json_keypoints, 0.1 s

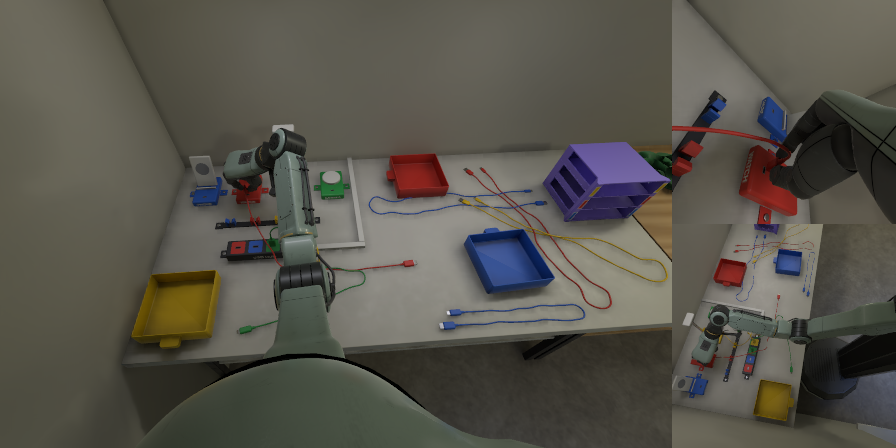R 817 39 61, 35 4 -93, 38 91 18, 1, tips 19 42 148, 22 70 150, 8 54 76, -14 52 68. Base. Head -17 51. Camera 102 -22 721, 60 -18 -78, -29 -96 0
{"arm": {"points": [774.2, 34.0, 173.5, 812.5, 29.1, 59.4, 820.5, 48.4, 63.3], "thumb": [19.0, 41.8, 148.2], "index": [21.6, 70.4, 149.7], "middle": [8.4, 53.7, 76.3], "ring": [-13.6, 51.7, 67.6]}, "base": [0.0, 0.0, 0.000], "head": [-0.298, 0.899]}

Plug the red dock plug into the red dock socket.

{"arm": {"points": [774.4, 32.7, 170.1, 813.1, 28.9, 56.2, 820.6, 47.1, 59.9], "thumb": [20.3, 48.5, 146.7], "index": [22.4, 63.5, 147.9], "middle": [8.2, 53.7, 75.7], "ring": [-14.1, 51.2, 68.1]}, "head": [-0.295, 0.898]}
